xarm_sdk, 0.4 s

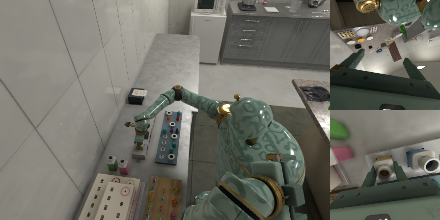R 558 -282 905, 14 -3 -99, -25 -97 0, 46. L 183 264 1436, -84 -25 -48, -5 -84 54, 110. Base. Camera 483 421 1846, -8 -72 -69, -99 11 0
right.set_servo_cartesian([557.5, -281.7, 904.6, -179.9, -8.4, -14.3])
right.set_gripper_position(353)
left.set_servo_cartesian([183.4, 264.3, 1436.2, 131.7, 43.8, -41.5])
left.set_gripper_position(850)
base.move(0.0, 0.0, 0.0)

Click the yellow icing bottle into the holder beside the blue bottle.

right.set_servo_cartesian([557.1, -281.9, 908.2, -180.3, -8.1, -14.3])
right.set_gripper_position(461)
left.set_servo_cartesian([182.9, 264.2, 1436.0, 131.7, 43.8, -41.5])
base.move(0.0, -0.2, 0.0)
